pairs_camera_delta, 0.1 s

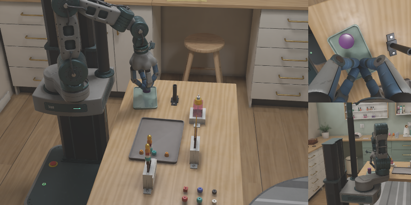R -31 -72 1799, 11 82 56, 36 49 -79, 8, tips 0 -14 157, 13 0 157, 0 13 157, -13 0 157. Base. Camera 1791, -2 -84 -54

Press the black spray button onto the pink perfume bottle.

position x=+35 y=-7 z=-35 rotation rx=+0.1 ry=+5.1 rz=-7.8 grip=-8 thumb thumb_x=+0 thumb_y=+10 thumb_z=-5 index index_x=-18 index_y=+0 index_z=-10 middle middle_x=+0 middle_y=-18 middle_z=-10 ring ring_x=+18 ring_y=+0 ring_z=-10 | base forward=+0 left=+0 turn_left=+0.0
